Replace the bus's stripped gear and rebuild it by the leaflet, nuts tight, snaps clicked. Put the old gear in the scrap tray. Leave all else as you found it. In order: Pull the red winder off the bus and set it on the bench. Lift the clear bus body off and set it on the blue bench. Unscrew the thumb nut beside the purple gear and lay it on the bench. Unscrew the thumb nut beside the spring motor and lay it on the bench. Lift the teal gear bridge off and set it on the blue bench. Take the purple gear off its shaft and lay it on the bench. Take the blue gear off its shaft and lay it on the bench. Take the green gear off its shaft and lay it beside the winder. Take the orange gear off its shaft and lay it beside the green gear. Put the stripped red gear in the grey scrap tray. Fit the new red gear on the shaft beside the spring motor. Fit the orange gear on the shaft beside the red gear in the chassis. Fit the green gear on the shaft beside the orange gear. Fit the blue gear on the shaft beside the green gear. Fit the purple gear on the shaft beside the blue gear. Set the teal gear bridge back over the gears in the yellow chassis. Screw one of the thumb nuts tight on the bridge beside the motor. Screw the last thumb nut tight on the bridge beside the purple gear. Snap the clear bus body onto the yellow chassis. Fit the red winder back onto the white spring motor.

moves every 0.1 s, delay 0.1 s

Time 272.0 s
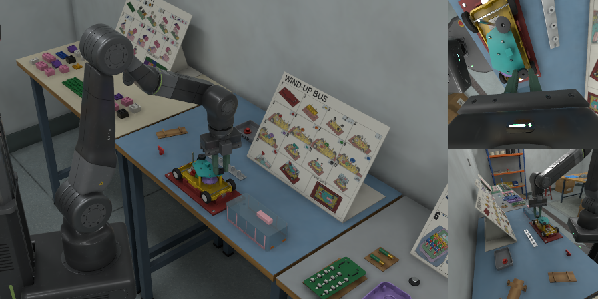C534 R493770622500600500591500542021e425657590

hold
hold
R500500500500506500500
R500500500500512500500
R500500500500516500500
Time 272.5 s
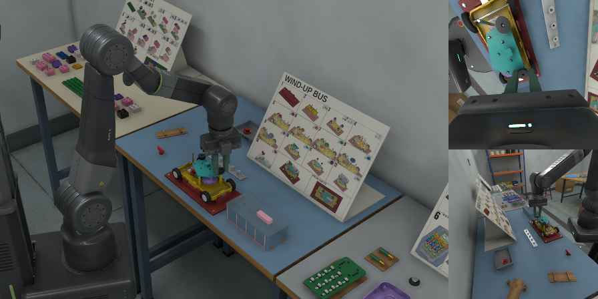C534 R493770622500600500592500539021e425657590

R500500500500517500500
R500500500500517500500
R500500500500516500500
R500500499500516500500
